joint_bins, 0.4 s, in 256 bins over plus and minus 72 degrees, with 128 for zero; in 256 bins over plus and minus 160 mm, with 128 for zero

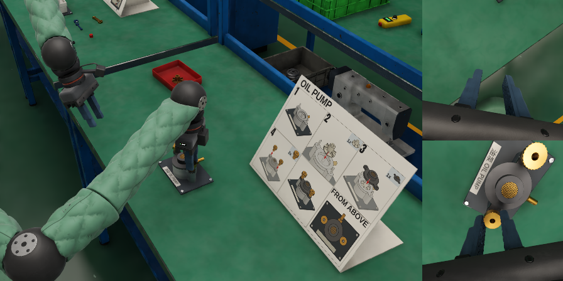R joints 91 55 -78 92 -90 103 -105, 831 -408 76, 0 0 -100, 61 79 0, 23. L joints 130 12 -111 112 106 -56 -124, 618 -198 136, 26 -21 -94, -62 -78 0, 32. Torso joints 471. Camera 535 -1366 966, 27 73 -63, 94 -35 -1

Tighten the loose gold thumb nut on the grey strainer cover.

130 128 127 128 129 128 209 0 128 128 129 128 129 127 127 73 124
